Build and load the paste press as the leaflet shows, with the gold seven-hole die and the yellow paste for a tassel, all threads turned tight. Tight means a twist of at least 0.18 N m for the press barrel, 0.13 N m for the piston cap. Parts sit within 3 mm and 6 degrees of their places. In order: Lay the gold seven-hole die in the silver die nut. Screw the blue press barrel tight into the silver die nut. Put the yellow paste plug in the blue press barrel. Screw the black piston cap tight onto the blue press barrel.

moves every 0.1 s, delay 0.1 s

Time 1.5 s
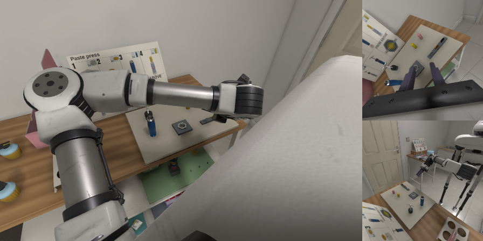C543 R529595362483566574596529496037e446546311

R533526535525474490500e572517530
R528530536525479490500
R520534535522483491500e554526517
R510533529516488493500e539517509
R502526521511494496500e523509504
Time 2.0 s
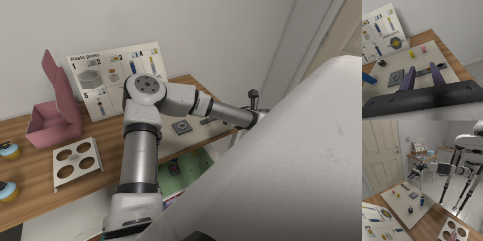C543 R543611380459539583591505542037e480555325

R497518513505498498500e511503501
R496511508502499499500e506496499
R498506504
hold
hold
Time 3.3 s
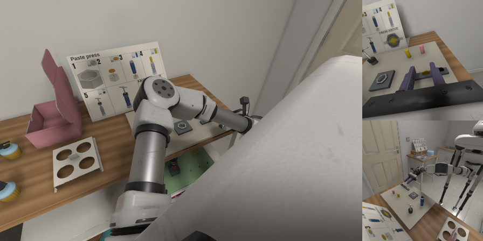C543 R540620389457534584589500546037e486558327

R495518510
R498520505
R500516501
R500510500500500499500
R500505500
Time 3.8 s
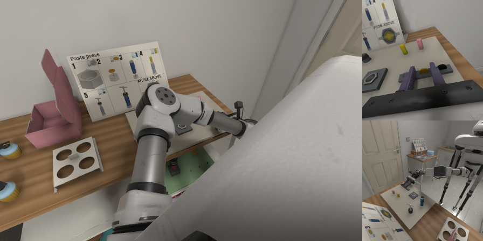C543 R538630393457535583589500546037e487564328

hold
hold
hold
R500500500500500500494
hold
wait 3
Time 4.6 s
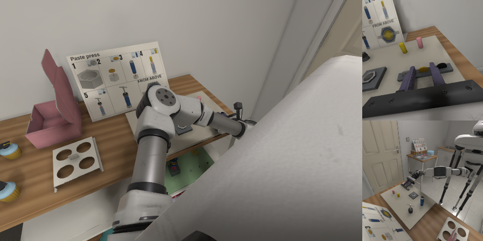C543 R538630393457535583589499546031e487565328

R500500500500500500494
hold
R500500500500500500494
hold
R500500500500500500494
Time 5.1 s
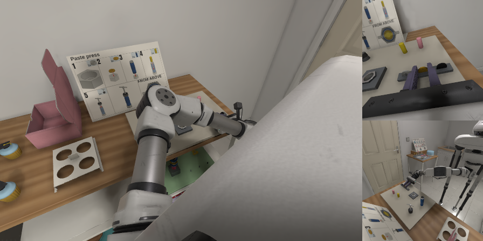C543 R538630393457535583589500546024e487565328

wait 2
R499491499498500500500
R496482499495500499500
R486479496487501496500
R476482493479502494500e458472489
R469486490473503492500
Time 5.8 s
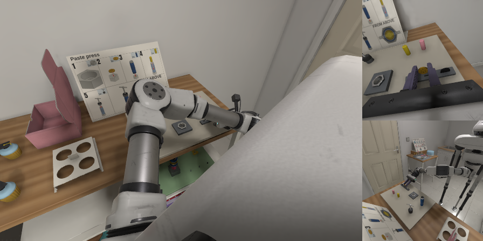C543 R533622391460551576589503545024e476557325

R469491489471504490500
R469496488470505489500
R470498488469505489500
R469500487469505489500
R469503486470506488500
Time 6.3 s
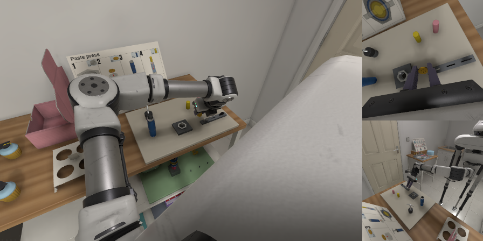C543 R517619385479589540594507533024e452553317

R468507486472506488500
R468509487474506488500
R474512489480505491500
R480514492486503494500
R489512495492502497500
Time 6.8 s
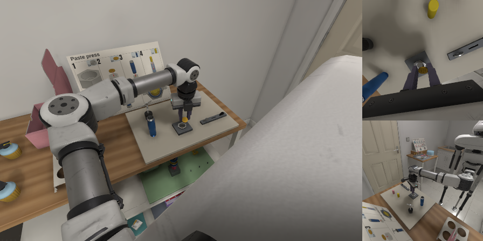C543 R503624379499600502597500522024e441562313

R493508498
hold
R499501500500500500500
hold
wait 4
R502504500
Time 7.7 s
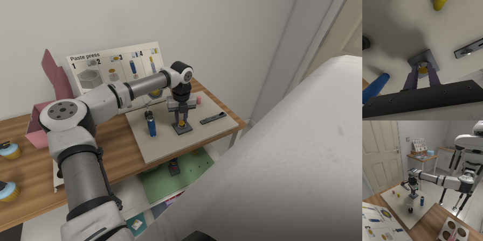C543 R501626378501600499598500522024e439564313

R503509500
R502509501
R500506501
R500503500
hold
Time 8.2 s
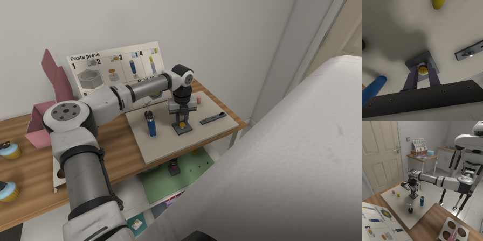C543 R502629378501600499598500522024e440566313

hold
R499500500501500500522
hold
R500500500
hold
hold
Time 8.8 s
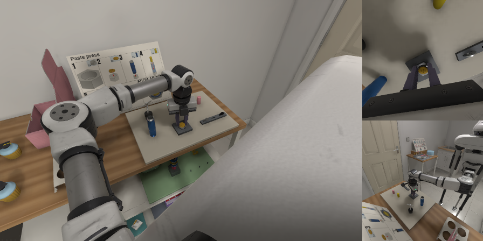C543 R502629378501600500598499522026e440566313

hold
hold
hold
R498488499500496500500
R494475497499491500500
R484464493500480499500
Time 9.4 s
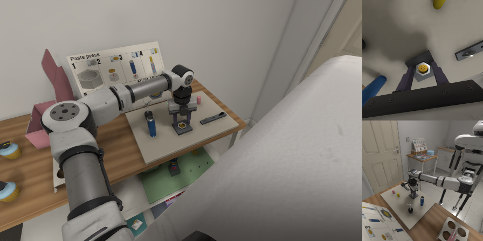C543 R502628378501600500597499524046e439565313

R473461490500469499500
R463462486500460500500
R459466484499457500500
R458475484499460500500
R459484484499466500500e477489472
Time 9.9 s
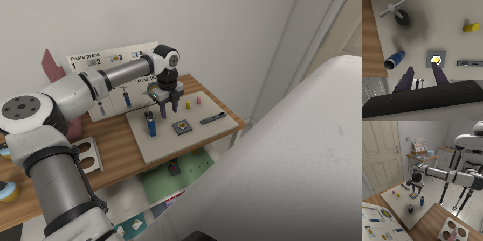C543 R487609373501600500569499572046e430553302

R466494487500477500500
R476501491500486500500
R486503495500493500500
R492502497
R497501498
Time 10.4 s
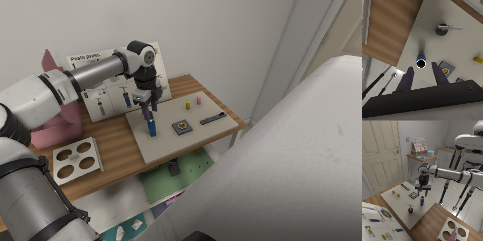C543 R472606367501600500537500593046e422550292

hold
hold
hold
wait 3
R499512501499500500495
R499525501
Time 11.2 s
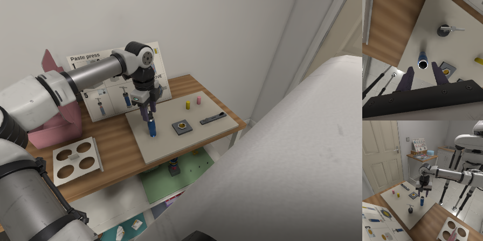C543 R471606366501600500537500593046e421550291

R499534501500500501500
R500535500
R500532500
R500526500
R500517500
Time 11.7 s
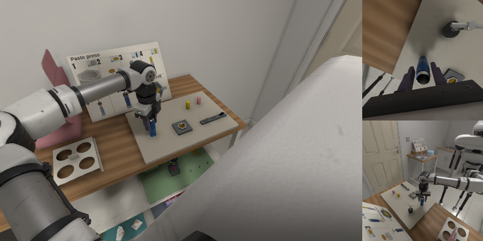C543 R471623366500600499537501593041e420558293

R500510500
hold
hold
R500500500
hold
R500500500500500500460
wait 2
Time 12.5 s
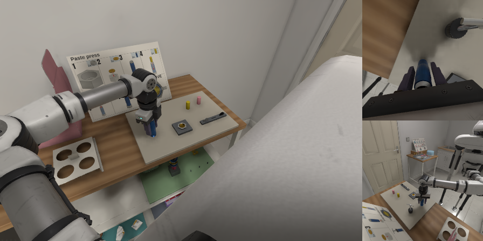C543 R471627366500600500537500593041e420559293

hold
hold
hold
hold
hold
R500490500500497500500
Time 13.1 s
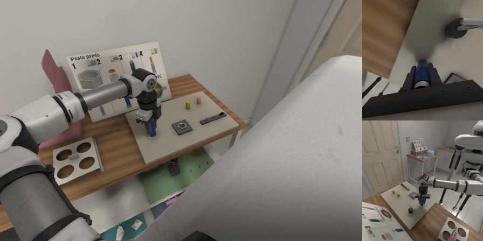C543 R471627366500600500537500593029e420559293

R502481501500494500500
R511476504501488499500
R523479507502482499500
R537484512504473499500
R547491515506466498500
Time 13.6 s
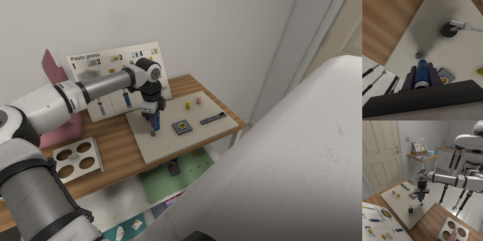C543 R477618369501600502516498599029e422554295

R550499516506465497500
R546505515506469497500
R535508511504478497500
R524508507503487498500
R513506504501494499500
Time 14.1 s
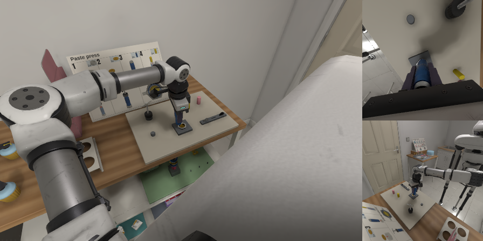C543 R499619376501599510465491593029e435550305

R507504503
R503502502500499500500
hold
hold
hold
hold
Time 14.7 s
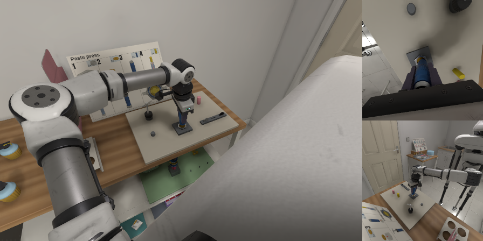C543 R502620377501599511462490592029e438551308

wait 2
R499502499
R498505499500500499500
R499507499
R500507500
R500505499
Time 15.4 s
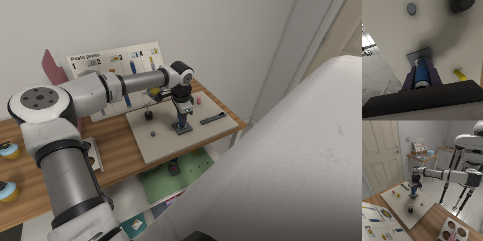C543 R502623376502599511462490592029e437552308

R500502497
R499501496499500500500
R499500497498500500500
R500500499496500501500
R500500500494500501500
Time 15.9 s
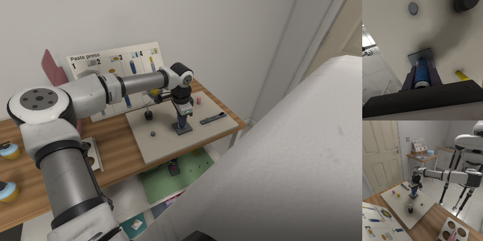C543 R502623375502599510462491592029e436552307

R500500501492500501500
R500501501492500501500
R500501501
R500501501497500500500
R500501501
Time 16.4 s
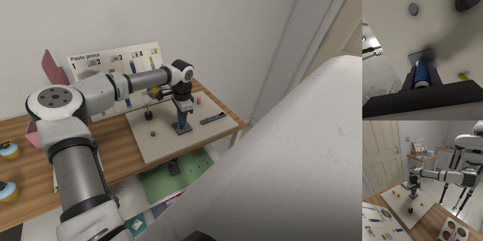C543 R502624376501600500462500592029e440554311

hold
hold
R500500500500523500500
R500500500500546500500
R500500500500557500500
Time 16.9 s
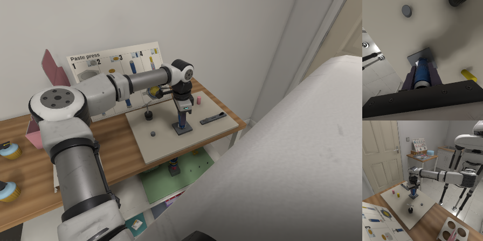C543 R502624377501600499483501598029e441555311

R500500500500557500500
R501500499500557500500e497514502
R501500499499558500500
R501500499499558500500
R501500499499558500500
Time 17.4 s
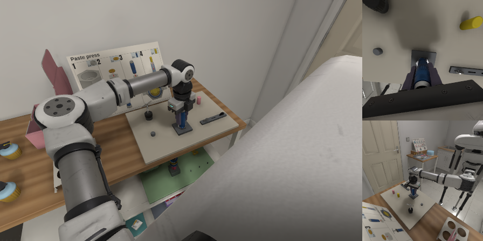C543 R502624377500600499576500565029e440561312

R501500498499558500500
R501500498499557500500
R501501498499557500500
R501501498499558500500
R501500498499558500500
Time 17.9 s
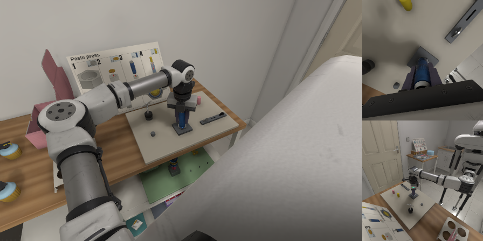C543 R502624377501600500595499468029e439564313

R500500498498558500500
R500500498498557501500
R500500498499557501500
R500501497499558500500
R500501498499558500500
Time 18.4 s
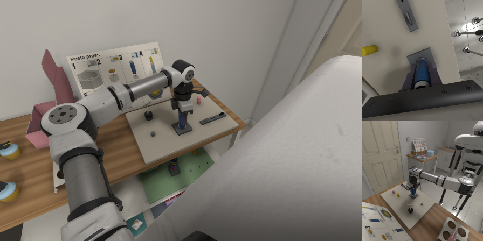C543 R502624377501600500511500401029e439568313

R500501498499557500500
R500501498499557501500
R500501498499558501500
R500501498499558500500
R499501498499558500500
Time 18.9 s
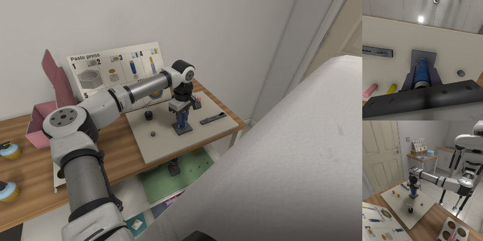C543 R502624376500600499427500432029e439569313

R499501498499558500500e499508500
R500501498499557500500
R500501499499557500500
R500501499499558500500
R500501499499554500500
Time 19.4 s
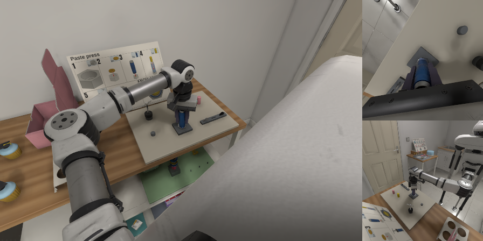C543 R502624376501600499408501538029e438572313

R500501499499535500500
hold
hold
hold
R500500500500500500500
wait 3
R500500499500499500511
R500501498500495500500
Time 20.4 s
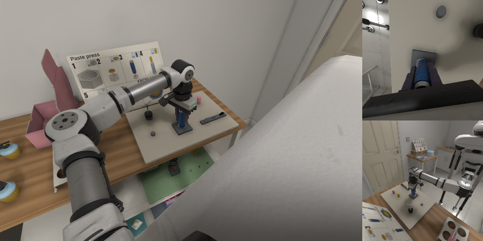C543 R502624376500600499424501565029e439572313

R500501498500475500500
R500501499500453500500
R500500500500441500500
R500500500500439499500
R500500500500439499500
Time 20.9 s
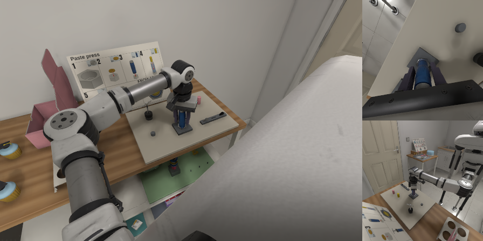C543 R502624376500600499401500514040e438571313

R500500500500438500500
R501499500500438500500
R501499500500439500500
R500500500500439500500
R499500500500438500500
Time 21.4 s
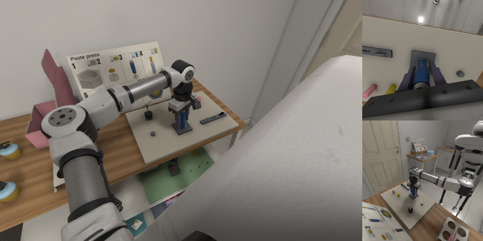C543 R502624376500600499443499418040e438568313

R500500501500438499500e500499500
R500500501500439499500
R500500500500439500500
R500500500500439500500
R500499500500439500500
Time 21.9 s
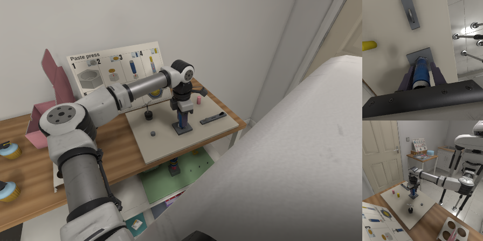C543 R502624376501600499548498412040e439566313

R499500500500438500500
R500500500500438500500
R500500500500439500500
R500499500500439500500
R500500500500438500500
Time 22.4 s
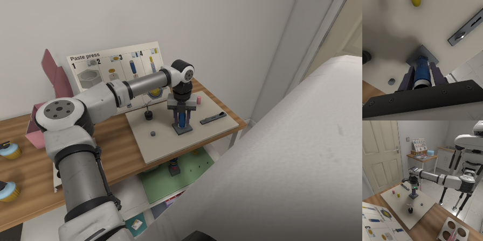C543 R502624376501600499599499514040e439561312

R500500500500438500500
R500500500500439500500
R500499501500439500500e501494499
R500499500500439500500
R500500500500439500500
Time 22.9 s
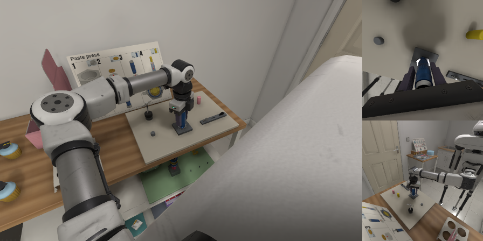C543 R502624376501600499541501591040e440558312

R500500500500443499500
R500500500500463499500
R500500500500485500500
hold
hold
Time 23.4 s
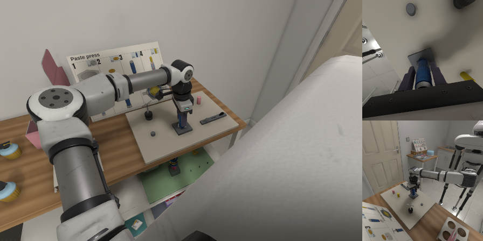C543 R502624376501600499466501594040e441555311

R500500500500501500460
hold
R500500500500503500500
R500500500500509500500
R500500500500527500500
R501500499500546500500
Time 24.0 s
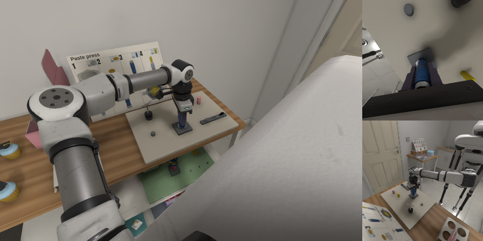C543 R502624376501600499472501596029e441555311

R501500499500555500500
R501500499499557500500
R501501499499557500500
R501501498500557500500
R501501498500557500500
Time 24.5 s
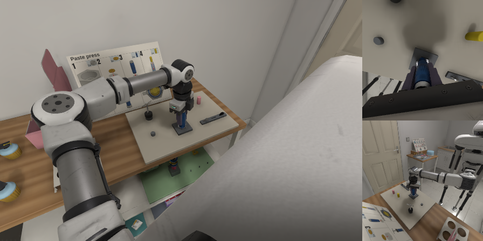C543 R502624377501600499559500581029e440559312

R501501498499558500500
R501501498499558500500
R500501498499557500500
R500501498499557500500
R500501498499557500500
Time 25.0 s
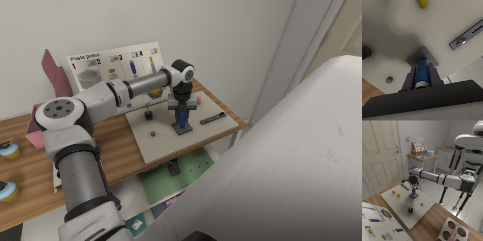C543 R502624377501600500600499492029e439563312

R500501498499557500500
R500501498499557500500
R500501498499558501500
R500501498499558501500e500509501
R499501498499557500500
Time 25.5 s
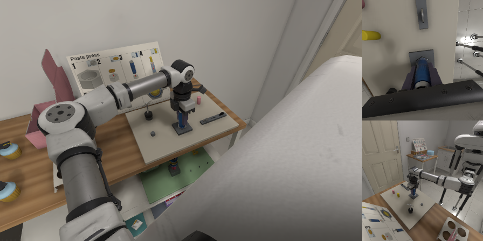C543 R502624377501600500546500411029e439566312

R499501498499557500500
R499501498499557500500
R500501499499557501500
R500501499499557501500
R500501499500557500500
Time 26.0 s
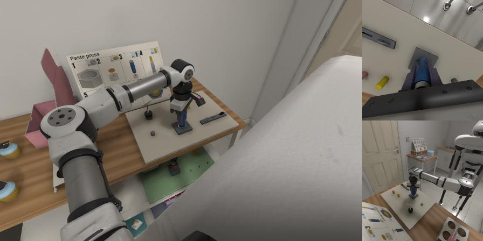C543 R502623377501600500448500415029e438568313

R500501499500557500500
R500501499500557500500
R500501499499557500500
R500501499499557500500
R500501499500557500500
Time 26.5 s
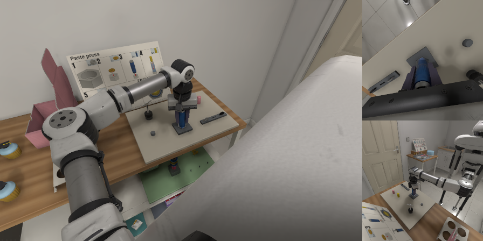C543 R502624376501600499400501500029e438570313

R501501499500553500500
R501501499499534500500
R501501499499513500500
hold
hold
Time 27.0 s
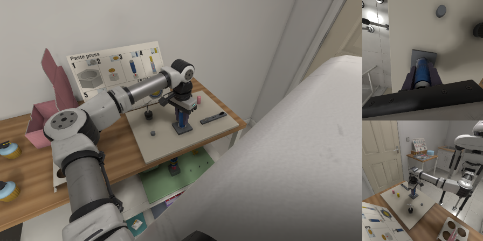C543 R502624377501600499424501565029e438571313

R500500500500500500500
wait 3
R501500499500499500510
R501501499499495500500
R501501499499475499500
R501501499499453499500
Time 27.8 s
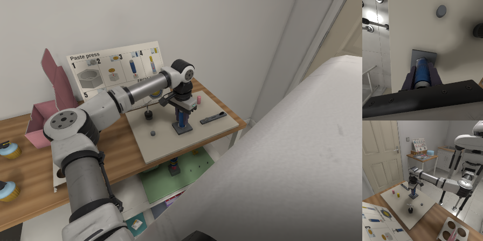C543 R502624377500600499423501564029e438571313

R501501499500441500500
R500500500500438500500
R500500500500438500500
R500500500500439499500
R500500500500439500500
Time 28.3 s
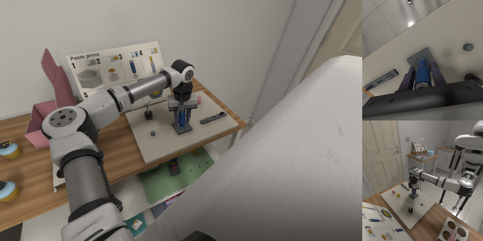C543 R502624376501600499404500471039e438569313

R499500500499438500500
R500500500500438500500
R500500501500439500500
R500499500500439499500
R500499500500439499500e499497499
